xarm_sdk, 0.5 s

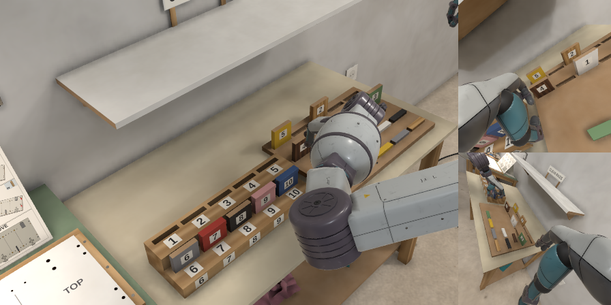R 508 -531 1081, 0 0 -100, 83 55 0, 119, tips 21 -14 152, 30 130 154, 6 130 155. L 667 88 866, 3 0 -100, -100 7 -3, 17, tips 24 -32 134, 26 -84 135, 9 -55 92. Base. Camera 98 1066 1824, 53 -55 -64, -75 -66 -7
right.set_servo_cartesian([507.7, -530.9, 1080.5, 179.9, 0.0, 123.4])
right.set_gripper_position(850)
right.move_thumb(21.3, -13.6, 151.9)
right.move_index(29.9, 129.6, 153.6)
right.move_middle(5.8, 130.3, 154.5)
left.set_servo_cartesian([667.3, 88.0, 865.6, -178.1, 0.1, -94.1])
left.set_gripper_position(118)
left.move_thumb(24.0, -32.5, 133.6)
left.move_index(25.8, -84.1, 135.0)
left.move_middle(8.7, -54.7, 92.4)
base.move(0.0, 0.0, 0.0)

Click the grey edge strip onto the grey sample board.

right.set_servo_cartesian([507.6, -530.9, 1080.7, 179.7, 0.0, 123.4])
right.move_thumb(21.2, -13.5, 151.9)
right.move_index(30.0, 129.5, 153.6)
left.set_servo_cartesian([628.3, -29.9, 853.0, -179.1, 0.3, -96.0])
left.set_gripper_position(120)
left.move_middle(8.7, -54.7, 92.5)
